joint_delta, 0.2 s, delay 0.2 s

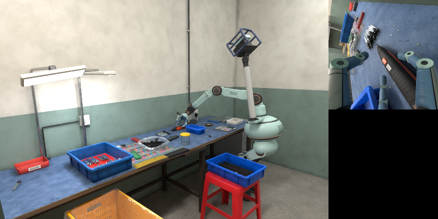R joints -22 63 59 71 51 61, 564 456 61, -1 84 -55, -1 -55 -84, 76, tips 0 -46 147, 40 23 146, -39 23 146. Torso joints 186. Base. Camera -954 2029 622, 73 -66 -18, -67 -74 -3

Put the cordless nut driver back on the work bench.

R496433534474509543499t500501500i499500500m500499500
